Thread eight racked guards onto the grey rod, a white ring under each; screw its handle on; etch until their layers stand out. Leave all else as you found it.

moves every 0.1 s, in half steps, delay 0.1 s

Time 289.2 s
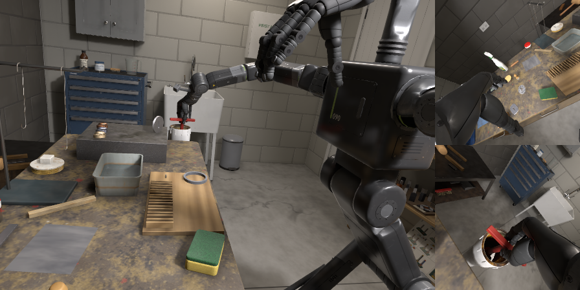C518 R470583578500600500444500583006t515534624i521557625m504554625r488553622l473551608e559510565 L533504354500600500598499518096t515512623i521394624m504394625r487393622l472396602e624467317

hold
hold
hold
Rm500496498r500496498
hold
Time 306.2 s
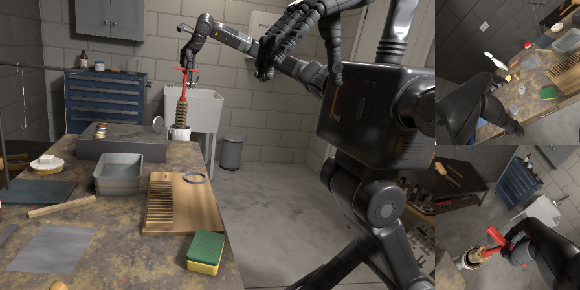C518 R469524578500600500444500583006t514534624i521556625m504553626r488553622l473551608e559496563 L533504354500600500598499518096t515512623i521394624m504394625r487393622l472396602e624468317

hold
hold
hold
hold
hold
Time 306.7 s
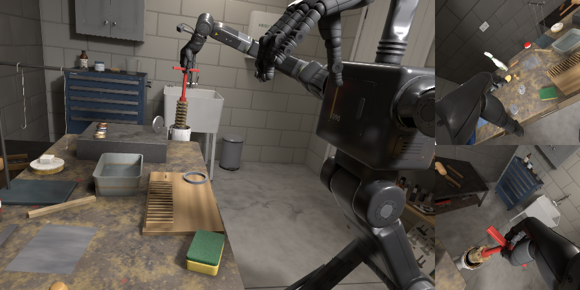C518 R469524578500600500444500583006t514534624i521556625m504553626r488553622l473551608e559496563 L533504354500600500598499518096t515512623i521394624m504394625r487393622l472396602e624468317

hold
Rt501531487
hold
hold
hold
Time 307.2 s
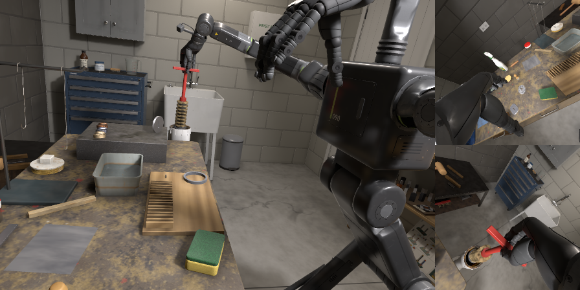C518 R469524578500600500444500583006t514534624i521556625m504553626r488553622l473551608e559496563 L533504354500600500598499518096t515512623i521394624m504394625r487393622l472396602e624468317

hold
hold
hold
hold
hold
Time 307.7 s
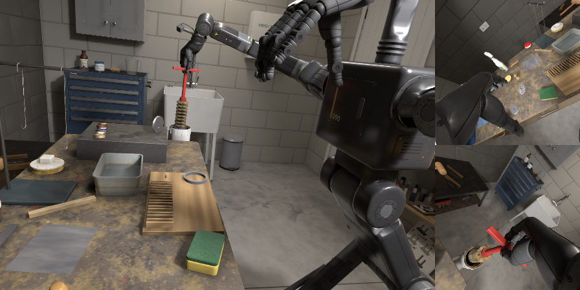C518 R469524578500600500444500583006t514534625i521556625m504553626r488553622l473551608e559496563 L533504354500600500598499518096t515512623i521394624m504394625r487393622l472396602e624468317

hold
hold
hold
hold
hold
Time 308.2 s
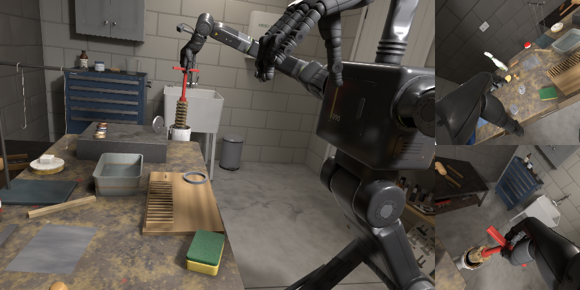C518 R469524578500600500444500583006t514534625i521556625m504553626r488553622l473551608e559496563 L533504354500600500598499518096t515512623i521394624m504394625r487393622l472396602e624468317

hold
hold
hold
hold
hold
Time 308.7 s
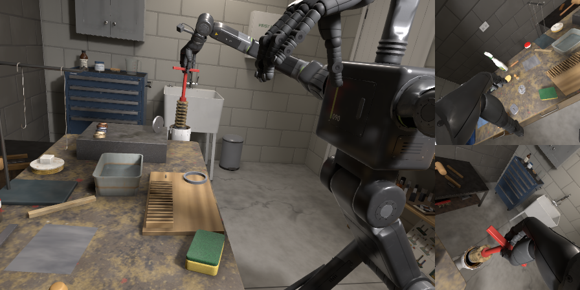C518 R469524578500600500444500583006t514534625i521556625m504553626r488553622l473551608e559496563 L533504354501600500598499518096t515512623i521394624m504394625r487393622l472396602e624468317

hold
hold
hold
hold
Rt502531486m501496498r501495498
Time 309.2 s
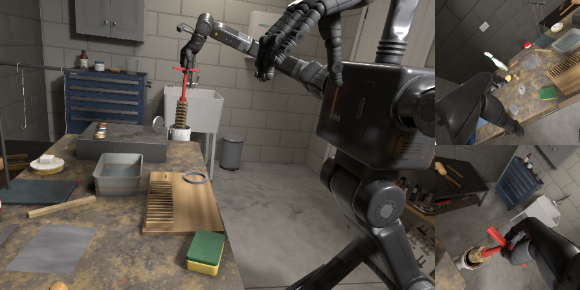C518 R469524578500600500444500583006t514534625i521556625m504553626r488553622l473551608e559496563 L533504354500600500598499518096t515512623i521394624m504394625r487393622l472396602e624468317

hold
hold
hold
hold
hold
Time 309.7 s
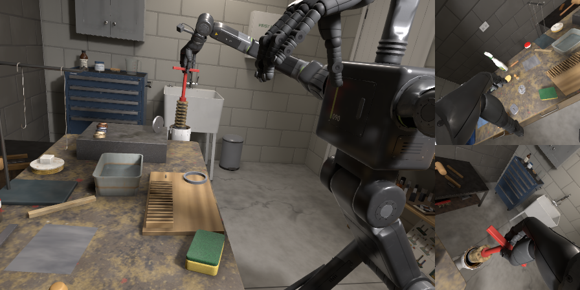C518 R469524578500600500444500583006t515534625i521557625m504554626r488553622l473551608e559496563 L533504354500600500598499518096t515512623i521394624m504394625r487393622l472396602e624468317

hold
hold
hold
hold
hold
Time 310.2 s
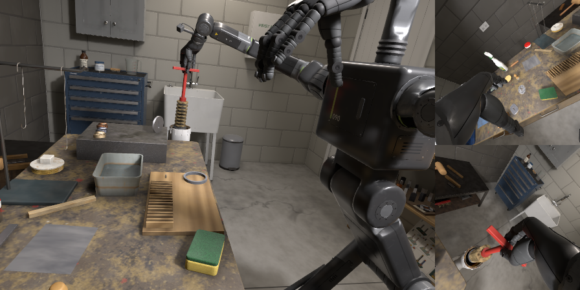C518 R469524578500600500444500583006t515534625i521557625m504554626r488553622l473551608e559496563 L533504354500600500598499518096t515512623i521394624m504394625r487393622l472396602e624468317

hold
hold
hold
hold
hold
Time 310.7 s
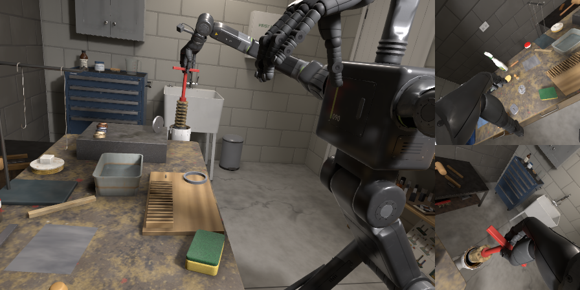C518 R469524578500600500444500583006t515534625i521557625m504554626r488553622l473551608e559496563 L533504354501600500598499518096t515512623i521394624m504394625r487393622l472396602e624468317

hold
hold
hold
hold
R504482497
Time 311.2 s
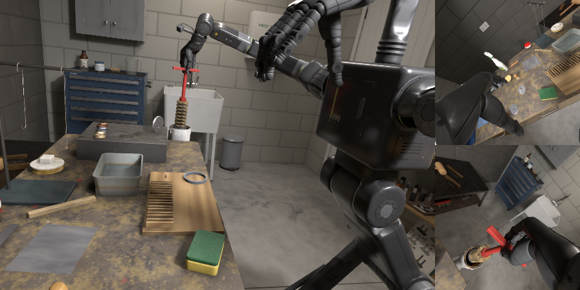C518 R469524578500600500444500583006t515534625i521557625m504554626r488553622l473551608e559496563 L533504354500600500598499518096t515512623i521394624m504394625r487393622l472396602e624468317

R504474497
R503464495
R503458495
R503460495
R504466497
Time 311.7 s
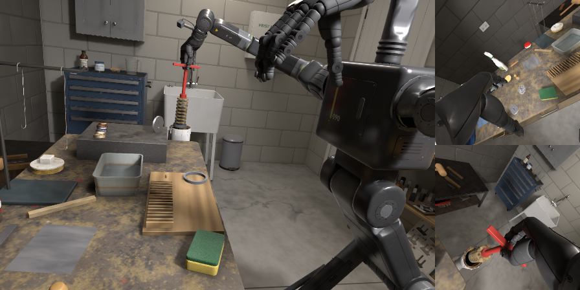C518 R469519578500600500444500583006t515534625i521557625m504554626r488553622l473551608e558495563 L533504354500600500598499518096t515512623i521394624m504394625r487393622l472396602e624468317

hold
R504484497
R505488495
R504486491
R507486484
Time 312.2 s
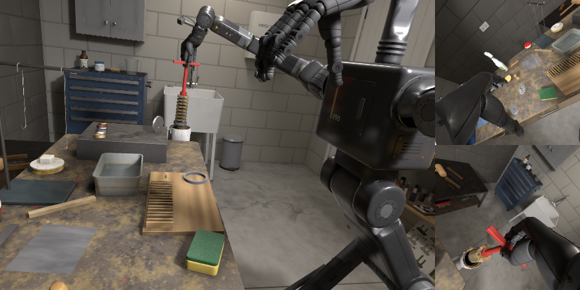C518 R469517578501600500444500583006t515534625i521557625m504554626r488553622l473551608e558494562 L533504354500600500598499518096t515512623i521394624m504394625r487393622l472396602e624468317

R510484478
R513484469
R515484459
R520486445
R524486434
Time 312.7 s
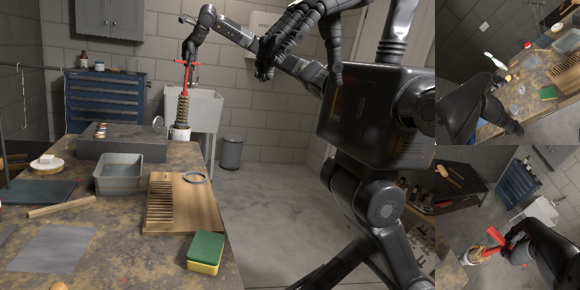C518 R471516572500600500444500583006t515534625i521557625m504554626r488553622l473551608e559494563 L533504354501600500598499518096t515512623i521394624m504394625r487393622l472396602e624468317

R528486423500498500500
R533486413e506492501
R537486402e506486499
R537486393500498500500
R536488389
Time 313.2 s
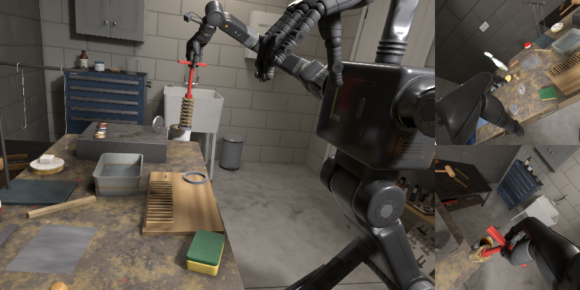C518 R478515552500600501443499582006t515534625i521557625m504554626r488553622l473551608e560493563 L533504354501600500598499518096t515512623i521394624m504394625r487393622l472396602e624467317

R538490385
R535490384
R533490382500498498500e474462470
R530492378e477442462
R526494379500496500500e481426453
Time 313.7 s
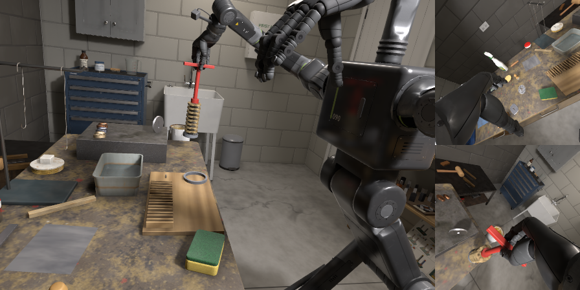C518 R487515525500600501442500581006t515534625i521557625m504554626r488553622l473551608e556489559 L533504354501600500598499518096t515512623i521394624m504394625r487393622l472396602e624467317

R522494380e475428444
R520494380498498500500e473430434
R516496381e470434426
R513498384e465444421
R511500386500498500500e461460420
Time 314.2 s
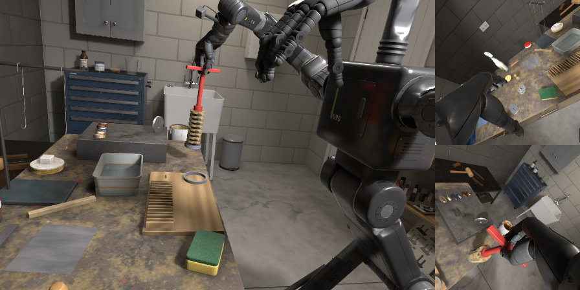C518 R492516497500600500440500580006t515534625i521557625m504554626r488553622l473551608e550472545 L533504353501600500598499518096t515512623i521394624m504394625r487393622l472396602e624467317

R510504392e461470420
R510508399500498500500e472464416
R509506405e480462416
R509506417500498500500e482474424
R509506427e482486436
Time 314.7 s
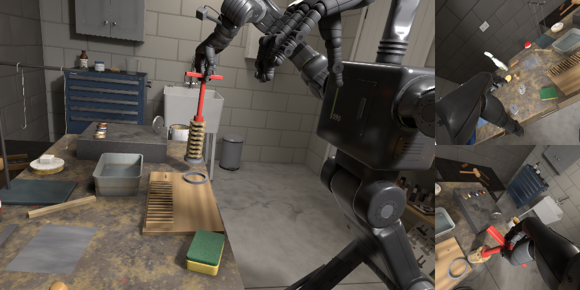C518 R494520472500600501440500580006t515534625i521557625m504554626r488553622l473551608e542463525 L533504353501600500598499518096t515512623i521394624m504394625r487393622l472396602e624467317

R507508442e482494448
R508506454e486496458
R506502464e490498467
R505500475e493498475
R503498485e497500484
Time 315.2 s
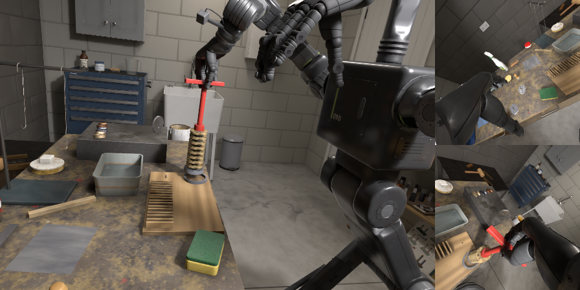C518 R495523459501600501439500579006t515534625i521557625m504554626r488553622l473551608e538462512 L533504353500600500598499518096t515512623i521394624m504394625r487393622l472396602e624467317

R504494491e500498490
R503492495e501498496
Re502496498
hold
hold
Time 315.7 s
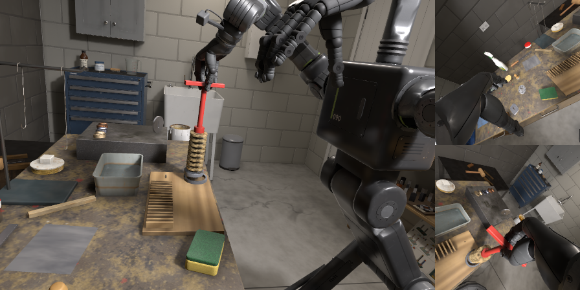C518 R495524456501600501439500579006t515534625i521557625m504554626r488553622l473551608e537462509 L533504353500600500598499518096t515512623i521394624m504394625r487393622l472396602e624467317

hold
hold
hold
R503492506
R503494507
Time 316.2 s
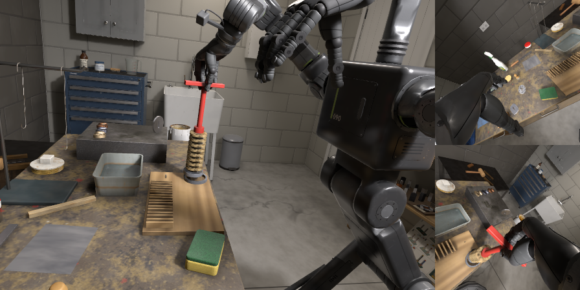C518 R495524457501600501439500579006t515534625i521557625m504554626r488553622l473551608e537462509 L533504353501600501598499518096t515512623i521394624m504394625r487393622l472396602e624467317

hold
hold
hold
hold
hold
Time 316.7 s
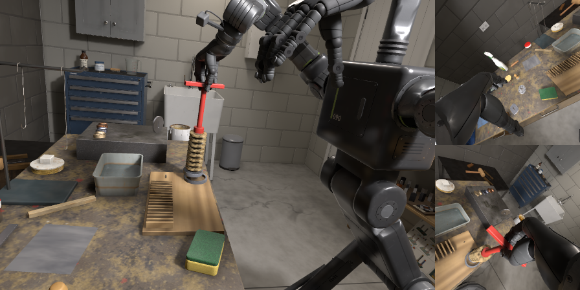C518 R495524457501600501439500579006t515534625i521557625m504554626r488553622l473551608e537462510 L533504353501600501598499518096t515512623i521394624m504394625r487393622l472396602e624467317

hold
hold
hold
hold
hold
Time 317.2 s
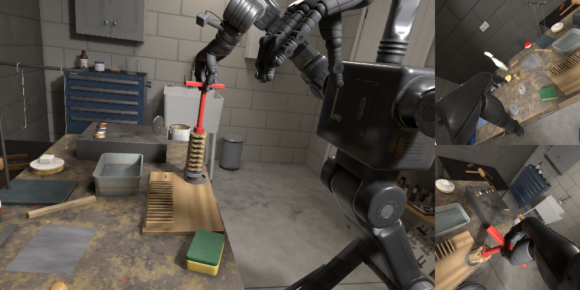C518 R495524457501600501439500579006t515534625i521557625m504554626r488553622l473551608e537462510 L533504353500600501598499518096t515512623i521394624m504394625r487393622l472396602e624467317

hold
hold
hold
hold
hold
